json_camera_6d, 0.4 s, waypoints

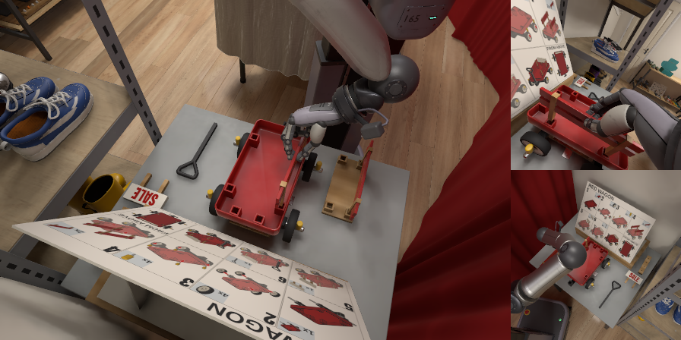R 76 -29 554, -22 78 59, -91 -38 18, 1, tips 13 32 104, 20 46 105, 5 46 105, -8 36 47. Base. Camera 653, 0 -51 -86
{"arm": {"position": [0.076, -0.029, 0.554], "rotation": [-0.364, 0.492, -0.791, -0.906, -0.383, 0.179], "gripper": 0.001, "thumb": [0.013, 0.032, 0.104], "index": [0.020, 0.046, 0.105], "middle": [0.005, 0.046, 0.105], "ring": [-0.008, 0.036, 0.047]}, "base": [0.000, 0.000, 0.000]}

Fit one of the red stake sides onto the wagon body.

{"arm": {"position": [0.076, -0.024, 0.562], "rotation": [-0.347, 0.504, -0.791, -0.914, -0.370, 0.166], "gripper": 0.000, "thumb": [0.014, 0.045, 0.099], "index": [0.019, 0.039, 0.103], "middle": [0.005, 0.040, 0.101], "ring": [-0.008, 0.035, 0.048]}, "base": [0.000, 0.000, 0.000]}
